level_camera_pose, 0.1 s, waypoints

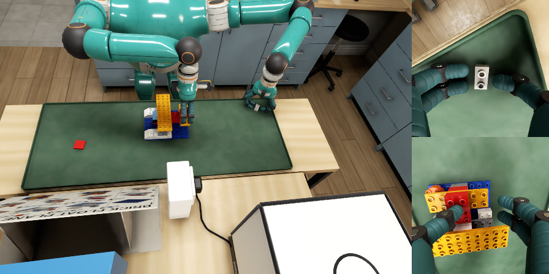R 13 669 525, 2 99 -12, 14 -13 -98, 45, tips 0 -32 146, 12 30 147, -12 30 147. L 307 775 663, 0 100 -1, 92 0 -39, 27, tips 0 22 129, 12 -21 130, -12 -21 131. Base. Camera 778, 10 83 54, 99 -12 0
R503667381502599488514487402045t500500500i500500500m500500500 L577694416500600499592500461027t500500500i500500500m500500500 B500500500

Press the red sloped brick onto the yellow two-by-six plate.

R503667381502599488514487402044t500500499 L577693416500600499592499461014t500495500i500508500m500508500
